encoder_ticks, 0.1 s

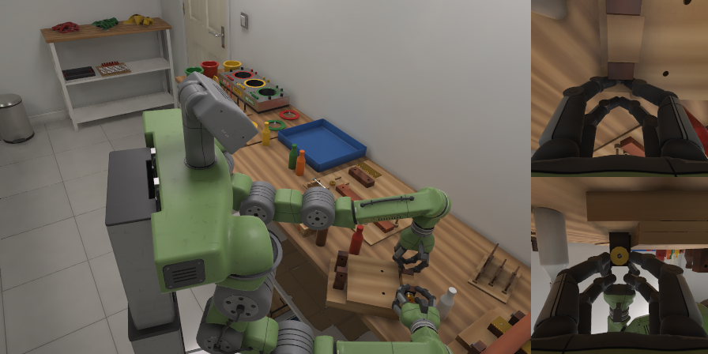R joints 24 -18 77 46 105 -111 -130, 575 -164 83, 46 82 -34, -88 48 -2, 23, tips 18 -19 147, 18 20 146, -18 13 146, -18 -13 146. L joints -25 55 26 28 56 -142 53, 633 -57 69, -1 0 -100, -89 46 1, 6, tips 18 12 145, 18 -10 144, -18 -4 146, -18 5 145. Torso joints 604. Base. Camera -41 -665 961, 25 76 -59, 96 -29 4
2326,1843,2928,2569,3246,789,571,23,18,-19,147,18,20,146,-18,13,146,-18,-13,146,1767,2677,2341,2371,2683,429,2648,6,18,12,145,18,-10,144,-18,-4,146,-18,5,145,604,0,0,2048

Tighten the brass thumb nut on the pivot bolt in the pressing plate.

2326,1831,2922,2592,3239,805,532,7,18,-18,147,18,19,146,-18,13,147,-18,-12,146,1767,2677,2341,2372,2683,429,2647,0,18,-27,115,18,41,95,-18,48,88,-18,-47,90,605,0,0,2048
